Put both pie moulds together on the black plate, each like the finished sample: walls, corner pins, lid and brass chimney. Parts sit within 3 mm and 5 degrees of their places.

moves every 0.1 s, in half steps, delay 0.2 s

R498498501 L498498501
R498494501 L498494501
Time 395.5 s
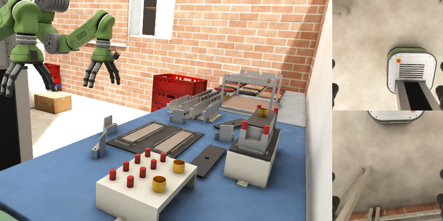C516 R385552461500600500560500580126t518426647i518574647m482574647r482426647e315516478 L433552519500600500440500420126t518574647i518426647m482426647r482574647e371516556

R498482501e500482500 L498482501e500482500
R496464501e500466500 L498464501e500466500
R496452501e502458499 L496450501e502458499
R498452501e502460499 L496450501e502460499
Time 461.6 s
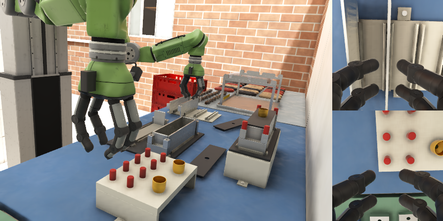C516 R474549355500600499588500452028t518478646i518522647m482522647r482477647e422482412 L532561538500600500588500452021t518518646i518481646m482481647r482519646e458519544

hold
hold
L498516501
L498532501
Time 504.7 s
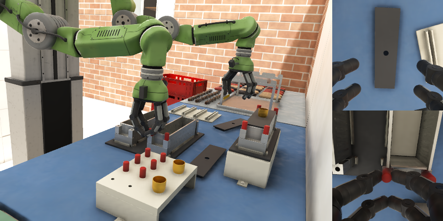C516 R490564416500600500591500460008t518488646i518511645m482506644r482495644e414503433 L574548501500600500431500572071t519544646i518456647m482457647r482544646e498491514

Rt500503499i500495499m500497499r500503499
Rt500499500i500501500m500501500r500499500
Rt500499500i500501500m500501500r500499500
Rt500498500i500502500m500502500r500498500
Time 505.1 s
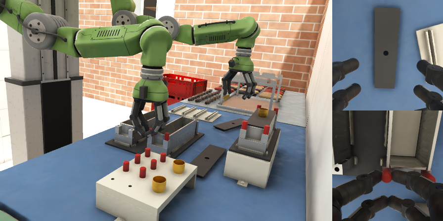C516 R490564416501600500591500460008t518487646i518511646m482506644r482494644e414503433 L574548502500600500431500572071t519544646i518456647m482457647r482544646e498491514

R497496502t500498500i500502500m500502500r500498500
R497476502t500494500i500506500m500508501r500492501
R498456497t500493500i500508500m500511501r500488501
R494450478500496500500m500511501r500489501e508488493 Le502498499
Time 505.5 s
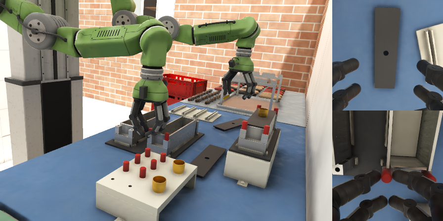C516 R490565416500600500591500460013t518485646i518514646m482508644r482492644e414503433 L574548501500600500431500572071t519544646i518456647m482457647r482544646e498491514

R489454456501492502500m500508501r500492501
R485466426501486502500m500505501
R481476402500482500500i500501500
R479484390500480500500
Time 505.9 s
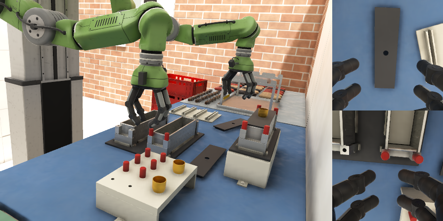C516 R489554410500600501593500464028t518478646i518521646m482520646r482480646e415500432 L574548502500600500431500572071t519544646i518456647m482457647r482544646e498491514

R480490387498478501500r500499501
R479496386498478501500
R479502390497480499500
R480510401497482499500
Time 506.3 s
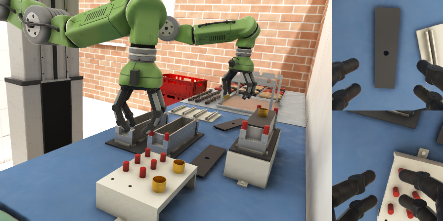C516 R485551386500600501598500479028t518478646i518522646m482522646r482478647e418499426 L574548501500600500431500572071t519544646i518456647m482457647r482544646e498491514

R485520417497484499500
R489532449497490499500
R494536478497496499500
R497524495
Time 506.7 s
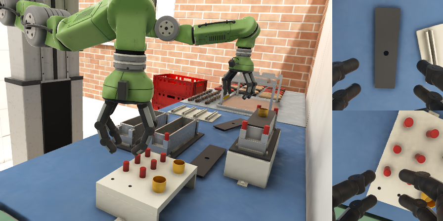C516 R481554365500600501600500491028t518478646i518522646m482522646r482478647e423500416 L574548501500600500431500572071t519544646i518456647m482457647r482544646e498491514

hold
hold
hold
R499514503t500501501i500498501m500498501r500504500
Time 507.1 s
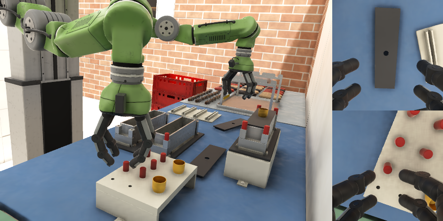C516 R481559364500600501600500492028t518478646i518522646m482522646r482478647e423503415 L574548501500600500431500572071t519544646i518456647m482457647r482544646e498491514

R499528503t500507501i500493501m500493501r500509500
R499528503500498500500t500511500i500489500m500489500r500511499
R498520501t500505499i500493498m500493498r500507498
R498510501t500502500i500498500m500498500r500502500
